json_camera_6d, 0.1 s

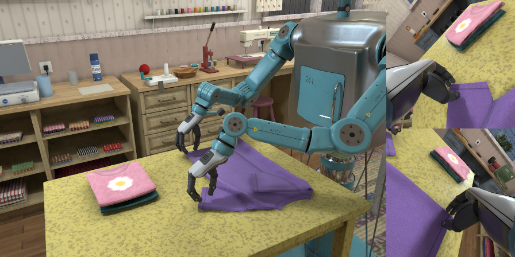R -11 77 1162, 10 91 39, -90 25 -35, 24, tips 15 27 124, 21 66 125, 4 67 125. L 32 187 884, 9 91 40, 91 -24 35, 24, tips 15 -28 124, 21 -66 125, 4 -66 125. Base. Camera 547, -5 -92 -38
{"right": {"position": [-0.011, 0.077, 1.162], "rotation": [0.418, 0.323, -0.849, -0.903, 0.246, -0.351], "gripper": 0.024, "thumb": [0.015, 0.027, 0.124], "index": [0.021, 0.066, 0.125], "middle": [0.004, 0.067, 0.125]}, "left": {"position": [0.032, 0.187, 0.884], "rotation": [-0.416, -0.332, 0.847, 0.905, -0.240, 0.351], "gripper": 0.024, "thumb": [0.015, -0.028, 0.124], "index": [0.021, -0.066, 0.125], "middle": [0.004, -0.066, 0.125]}, "base": [0.000, 0.000, 0.000]}

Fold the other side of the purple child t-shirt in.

{"right": {"position": [-0.012, 0.078, 1.163], "rotation": [0.417, 0.325, -0.848, -0.903, 0.249, -0.349], "gripper": 0.024, "thumb": [0.015, 0.027, 0.125], "index": [0.021, 0.066, 0.125], "middle": [0.004, 0.067, 0.125]}, "left": {"position": [0.031, 0.189, 0.885], "rotation": [-0.414, -0.333, 0.847, 0.906, -0.242, 0.348], "gripper": 0.024, "thumb": [0.015, -0.028, 0.125], "index": [0.021, -0.066, 0.125], "middle": [0.004, -0.066, 0.125]}, "base": [0.000, 0.000, 0.000]}
